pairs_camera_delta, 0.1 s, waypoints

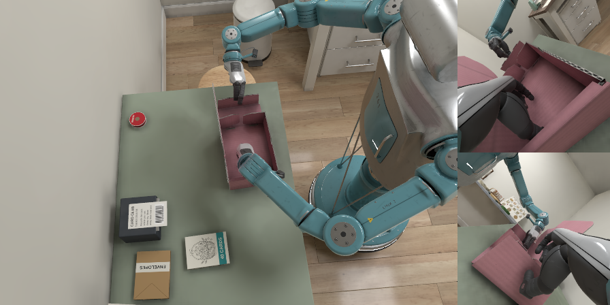R 32 -170 1289, -1 89 45, 10 45 -89, 25, tips 15 18 108, 16 74 107, 6 43 75. L 47 43 1238, -11 46 88, 16 88 -45, 48, tips 13 -3 124, 14 -88 125, 6 -44 73. Base. Camera 1143, -4 -45 -89

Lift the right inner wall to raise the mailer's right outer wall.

R: position x=-2 y=+1 z=+1 rotation rx=-0.1 ry=+0.1 rz=-0.1 grip=-1 thumb thumb_x=+0 thumb_y=+0 thumb_z=+0 index index_x=+0 index_y=+0 index_z=+0 middle middle_x=+0 middle_y=+0 middle_z=+0 | L: position x=+3 y=+10 z=+13 rotation rx=+0.9 ry=+0.5 rz=+0.0 grip=+1 thumb thumb_x=+2 thumb_y=+0 thumb_z=+1 index index_x=+1 index_y=-2 index_z=+0 middle middle_x=+0 middle_y=+0 middle_z=+0 | base forward=+0 left=+0 turn_left=+0.0
